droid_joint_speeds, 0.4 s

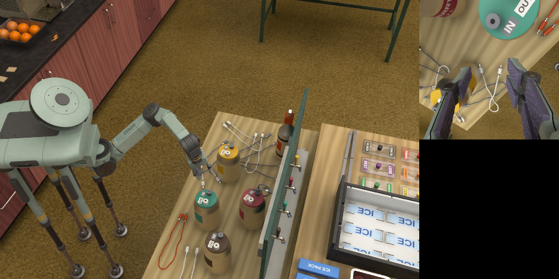R joints -31 119 74 87 74 105 18, 731 -142 294, 20 10 -98, -96 -18 -21, 51. Torso joints 540. Base. Camera 772 -1304 1822, 0 67 -75, 100 -4 -4

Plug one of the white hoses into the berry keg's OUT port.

[-0.14, -0.05, 0.10, 0.07, -0.10, -0.05, -1.05, 0.58, 0.002, 0.000, 0.000, 0.000]
